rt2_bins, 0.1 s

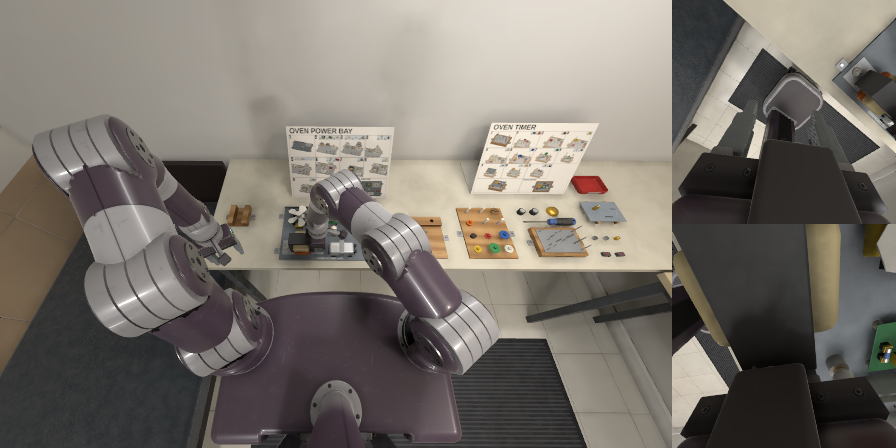R 418 60 23, 0 1 -100, 100 -2 0, 19. L 307 328 207, 0 0 -100, 47 -88 0, 64. Base. Camera 9 2 913, 50 0 -87, -1 -100 0

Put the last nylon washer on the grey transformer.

0 128 128 128 128 128 128 169 128 128 128 128 128 128 82 128 128 128
